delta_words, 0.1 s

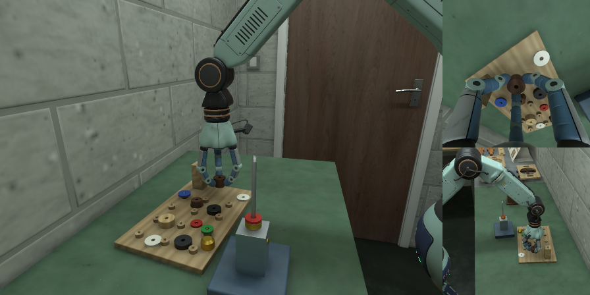R -11 274 603, 1 100 0, 5 0 -100, 23, tips 0 -20 146, 17 10 146, -17 9 146. Base. Camera 1190, -1 30 95, 100 2 0

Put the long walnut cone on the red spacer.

R right 2 up 35 near 13 close 15t500508496i489494495m511494495 B500500500
